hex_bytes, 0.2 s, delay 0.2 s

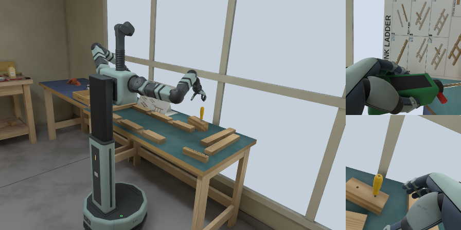R 211 466 1719, -21 89 40, 89 0 45, 80, tips 13 -7 104, 18 86 105, 3 86 105, -11 86 102. L -361 507 2316, -14 87 48, -92 6 -40, 36, tips 11 -21 106, 22 -68 106, 4 -70 107, -10 -90 103. Base. Camera 766, 2 33 94, 100 -7 0

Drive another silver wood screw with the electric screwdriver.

8008008008008008000058008008008008008008008008008008008007FC80080D800800800BD9800800800800800800800800800800800800800800800
